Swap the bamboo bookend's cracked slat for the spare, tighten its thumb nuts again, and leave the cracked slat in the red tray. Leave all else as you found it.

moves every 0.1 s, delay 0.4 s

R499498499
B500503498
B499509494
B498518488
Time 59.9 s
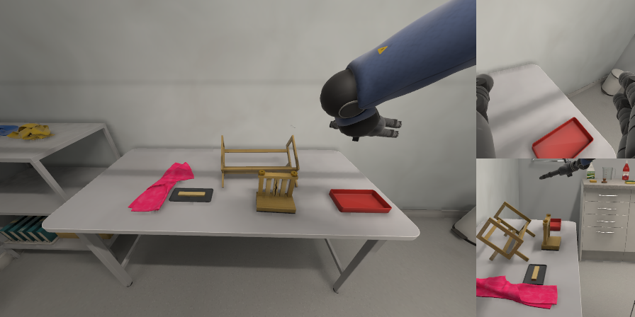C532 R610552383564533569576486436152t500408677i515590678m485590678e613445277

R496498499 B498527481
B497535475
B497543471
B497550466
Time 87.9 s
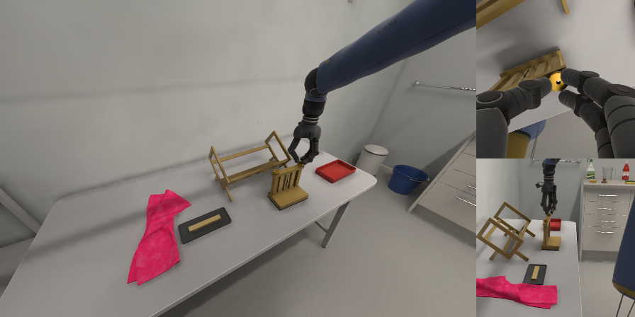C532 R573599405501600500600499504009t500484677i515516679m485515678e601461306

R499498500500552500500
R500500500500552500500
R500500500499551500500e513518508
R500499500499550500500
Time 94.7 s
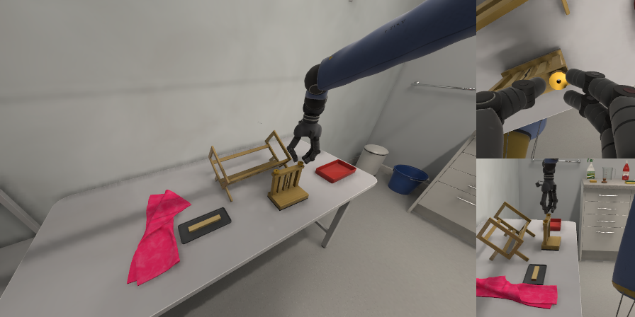C532 R573598405500600500599500489027t500474677i515524678m485524678e609466306

R500499500500551500500
R500499500499551500500
R500499500499549500500e508516507
R499500499500549500500
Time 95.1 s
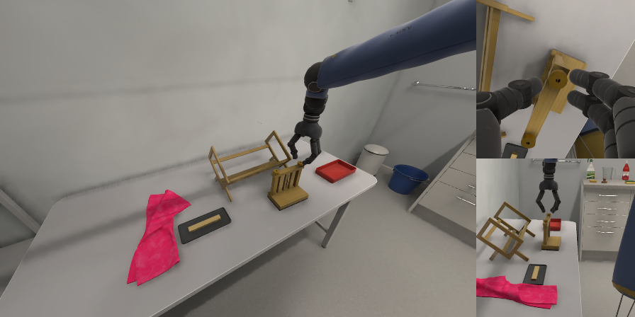C532 R573598405500600500562500422032t500472677i515526678m485527678e617473308

R499499498500549499500
R500499498499548500500e508516507
R500500499500549500500
R500502499500549500500
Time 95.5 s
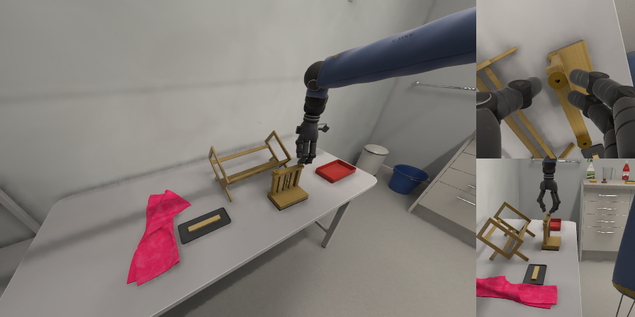C532 R573598406500600500490500401032t500472677i515526678m485527678e622480310

R499503498499548500500e507518506
R499503498499547500500
R498502499500547500500
R499503498500547499500e506515505
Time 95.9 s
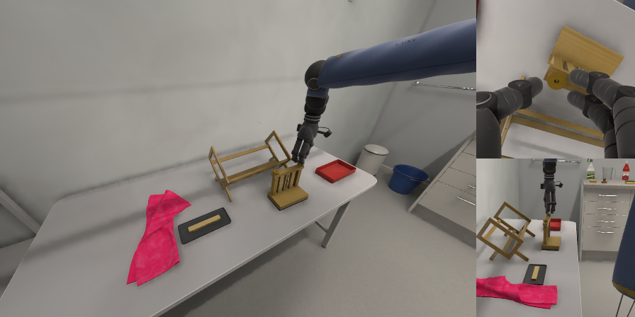C532 R574598405500600500425500434032t500472677i515526678m485527678e627487312

R499503498500547499500
R498501498500547500500e505514505
R499502498500546500500
R498500499500546500500
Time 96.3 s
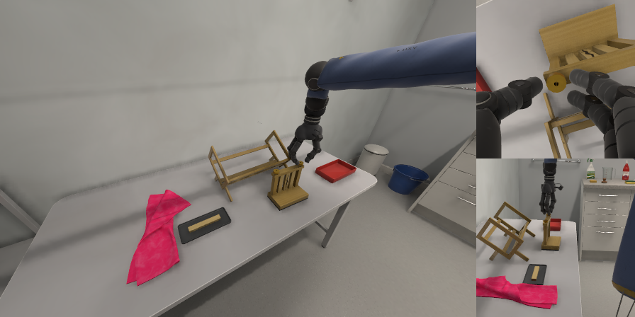C532 R574600405500600500400500502032t500472677i515526678m485527678e631494313

R497500499500544500500e502511504
R497499499500542500500e499501501
R498500499500530500500e498499501
R499502499500513500500t500501500e498497500
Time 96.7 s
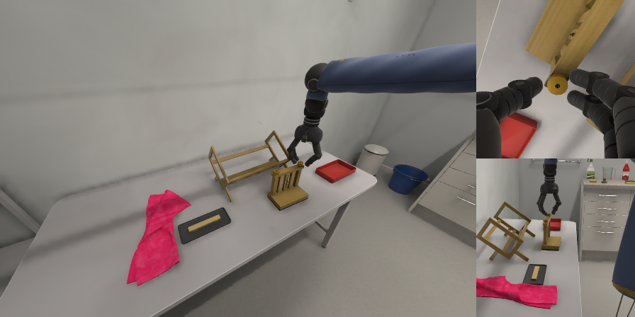C532 R574601404501600500426500567032t500472677i515526678m485527678e634499315

Rt500509500i500491500m500491500
Rt500512500i500488500m500488500
Rt500511500i500488500m500488500
R498500499t500501499i500501499m500499499
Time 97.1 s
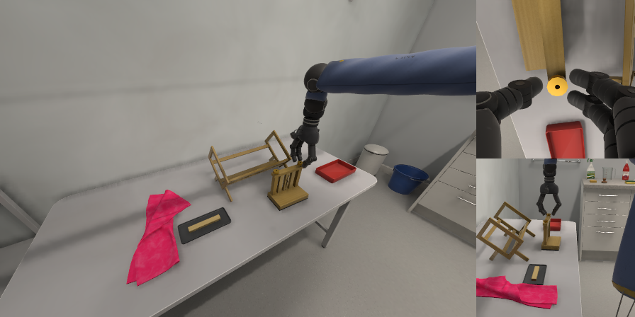C532 R573602404501600500477500597032t500472677i515526678m485527678e634501315

Rt500503497i500500498m500498497
R499500499t500507496i500498498m500495497
R499499500500488500500t500506497m500495498e493487498
R499498500500469500500t500507498i500496499m500494499e488477495
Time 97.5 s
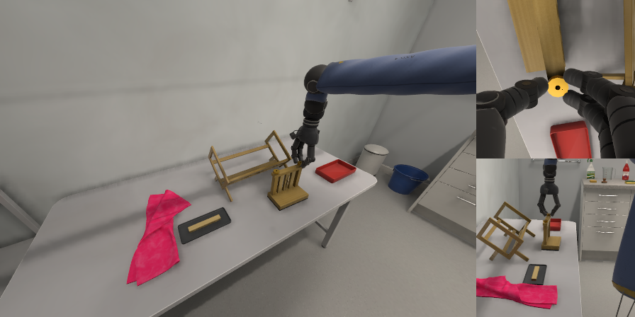C532 R574602404500600500479500598018t500479678i515519679m485520679e634500315

R499498500500456500500
R500498500500452500500e493488497
R500498500501452500500
R499498500500454500500e493489498
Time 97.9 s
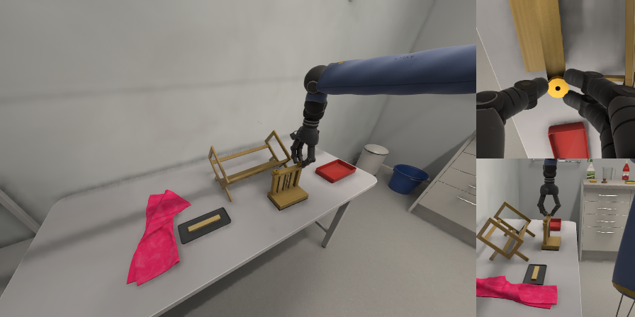C532 R573603404500600500472500596018t500480676i515519677m485521677e632497315

R499498501500456500500
R498499501500458500500e495496501
R498499500500456500500
R498498501501453500500
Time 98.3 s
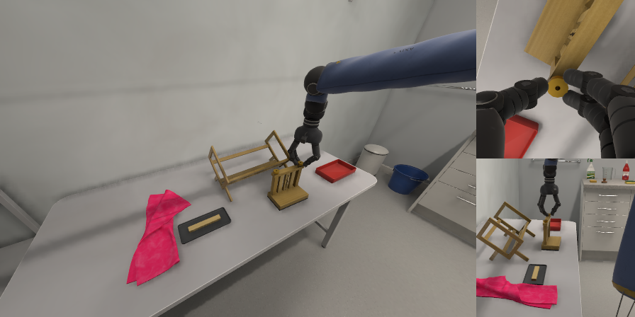C532 R574602404500600500417500555017t500479676i515519677m485520678e629489313

R497498501501451500500e489488499
R497498501500451500500
R497498501500450500500
R497499500501450500500e486486498
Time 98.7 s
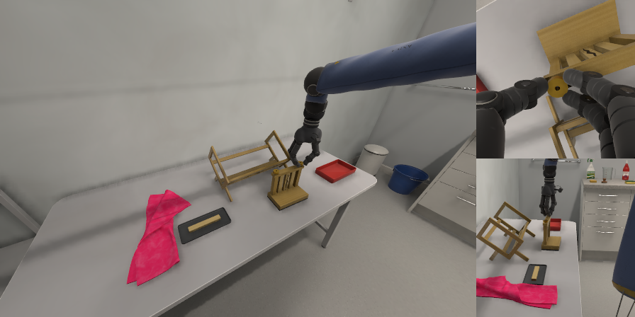C532 R574603405500600499400500491017t500479676i515518677m485520678e626486312

R496498499501449500500
R496498499500449500500
R496499499500449500500
R496499499501450500500e482486498
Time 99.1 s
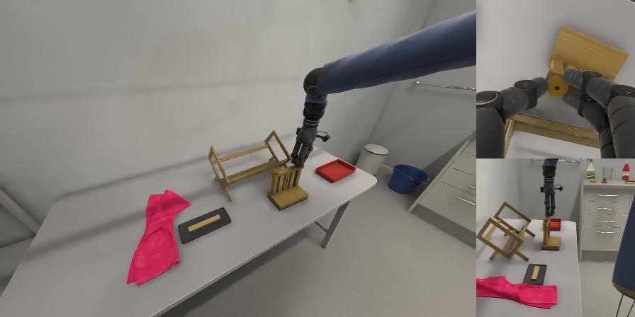C532 R574603405500600499434499425017t500479677i515519677m485520678e621480311

R497498498501450500500
R497498498500449500500
R497498498500448500500
R497499498500448500500
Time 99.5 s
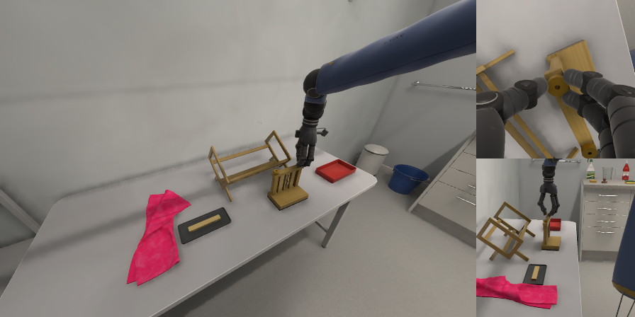C532 R574603406500600499506499400017t500479676i515519677m485519678e614472310

R498498498500450500500
R499498498500453500500e495497501
R499495498501466500500e508504501
R499490499501486500500e513507500
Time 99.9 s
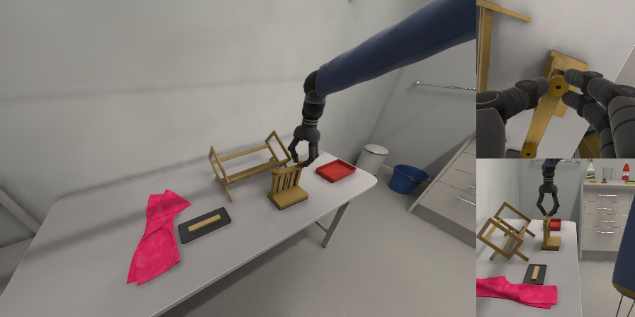C532 R573602405500600499575499433016t500480676i515519677m485519678e605465308

R499489499500497500500e510506500
hold
R498497499
hold
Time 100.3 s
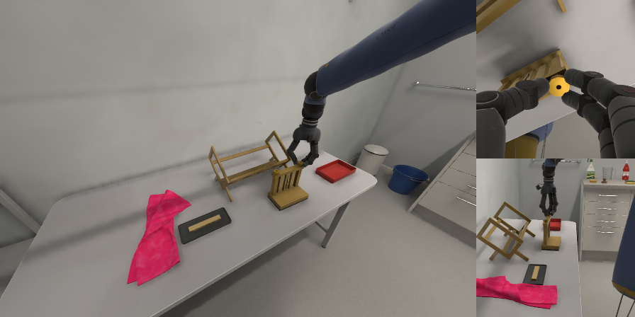C532 R573602405500600500600500494016t500481676i515520678m485519678e602462307

hold
R506489499500509500500e515508500
R516475498501521500500e536515494
R529479497502535500500e546521492
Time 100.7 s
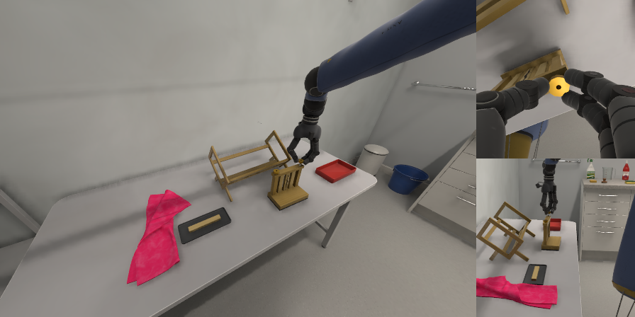C532 R573599405500600500600500497016t500481676i515520678m485519678e604463306

R539497496502546501500e544524493
R539515496502551501500
R532525497502551501500
R524530498501551501500
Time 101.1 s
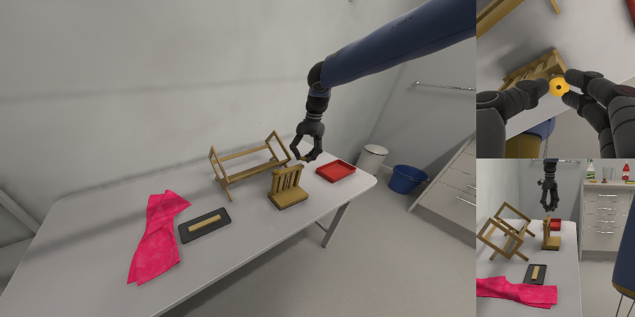C532 R577594404500600501598500482016t500481676i515520678m485519678e613465304

R519533497500551501500e525535508
R515535498500551501500e521535509
R512537498499551502500e519537510
R509541498499551502500e517540512
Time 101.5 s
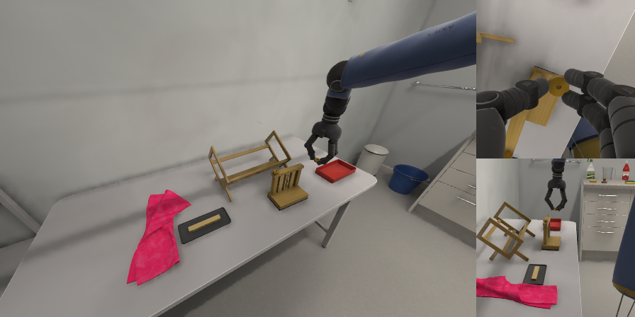C532 R592599403500600504560503420016t500481676i515520678m485519678e631477301

R506545499498550501500e513542515
R504545499498546501500e510542515
R502539499499534500500e508536512
R500531499499522500500e505529510
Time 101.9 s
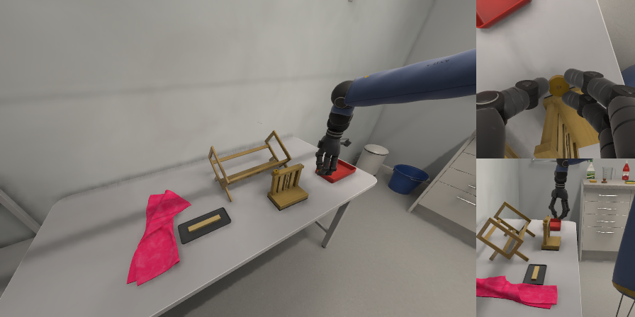C532 R600615403500600503485503401016t500481676i515520678m485519678e641492304

R499521499500510500500e502518507
R499513499
R499506499
R499503500500500500500t500503499i500497499m500497499
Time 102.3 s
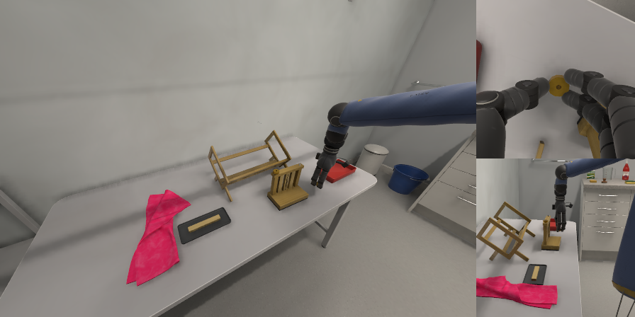C532 R602635402500600500427500431016t500481676i515520678m485519678e646509309

R499501500t500501500i500499500m500499500
Rt500499500i500501500m500501500
Rt500497500i500503500m500503500
Rt500496500i500504500m500504500
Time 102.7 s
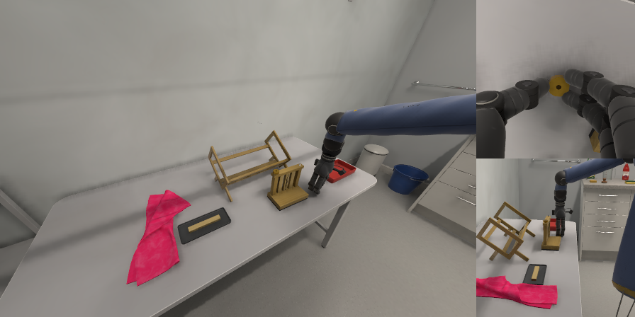C532 R602642402500600500421500438016t500481676i515520678m485519678e646514311

Rt500493500i500505500m500506500
Rt500493500i500505500m500506500
Rt500493500i500505500m500506500
Rt500495500
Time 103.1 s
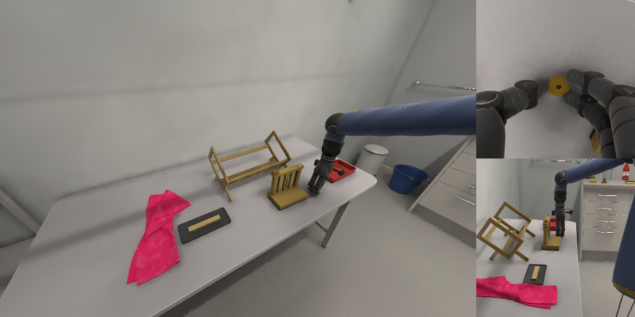C532 R602643402500600500421500438019t500479676i515521678m485520678e646514311

Rt500496501i500503501
hold
Rt500503500i500498500m500498500
Rt500507498i500495499m500495499
